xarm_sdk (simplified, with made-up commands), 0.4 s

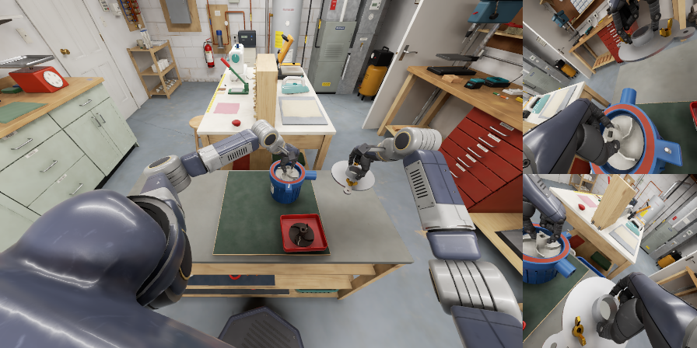R 668 -11 233, 0 1 -100, 81 59 0, 30, tips 15 15 125, 15 76 126, 6 45 63, -10 43 56, -22 42 51. L 606 220 179, 2 0 -100, -92 38 -2, 9, tips 15 -29 124, 16 -60 125, 7 -45 63, -11 -42 56, -22 -42 51. Base. Head 31 46. Camera 98 42 687, 59 36 -72, 52 -85 0
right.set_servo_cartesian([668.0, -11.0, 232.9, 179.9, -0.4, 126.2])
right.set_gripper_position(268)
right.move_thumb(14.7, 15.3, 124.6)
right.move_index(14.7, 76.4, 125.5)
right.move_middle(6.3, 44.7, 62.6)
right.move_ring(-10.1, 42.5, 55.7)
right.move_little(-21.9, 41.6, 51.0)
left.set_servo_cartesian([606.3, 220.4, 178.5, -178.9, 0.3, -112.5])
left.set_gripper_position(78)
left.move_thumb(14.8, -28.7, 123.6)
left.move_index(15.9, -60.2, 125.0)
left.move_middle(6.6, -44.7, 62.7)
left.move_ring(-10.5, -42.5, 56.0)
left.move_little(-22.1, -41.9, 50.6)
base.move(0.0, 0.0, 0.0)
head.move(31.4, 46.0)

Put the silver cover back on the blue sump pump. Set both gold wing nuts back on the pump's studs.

right.set_servo_cartesian([664.8, 9.4, 232.6, 180.1, -0.5, 128.4])
right.set_gripper_position(132)
right.move_thumb(15.5, 29.4, 122.6)
right.move_index(16.2, 63.1, 123.3)
right.move_middle(6.3, 44.8, 62.7)
right.move_ring(-10.6, 42.1, 56.2)
right.move_little(-21.2, 40.8, 51.6)
left.set_servo_cartesian([606.6, 220.7, 177.7, -179.8, 0.2, -112.6])
left.set_gripper_position(82)
left.move_thumb(14.8, -26.5, 123.4)
left.move_index(15.8, -61.7, 124.8)
left.move_ring(-10.7, -42.7, 55.8)
left.move_little(-21.4, -41.1, 51.2)
